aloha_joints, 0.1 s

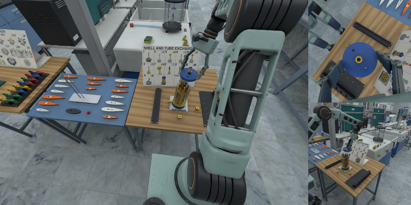R joints 4 37 -4 73 15 89 -149, 532 4 277, -27 25 -93, 66 75 1, 99. Torso joints 379. Base. Camera -8 144 705, 58 7 -81, 12 -99 0
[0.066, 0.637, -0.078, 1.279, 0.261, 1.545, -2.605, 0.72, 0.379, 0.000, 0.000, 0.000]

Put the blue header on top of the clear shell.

[0.035, 0.635, -0.029, 1.313, 0.172, 1.550, -2.768, 0.64, 0.379, 0.000, 0.000, 0.000]
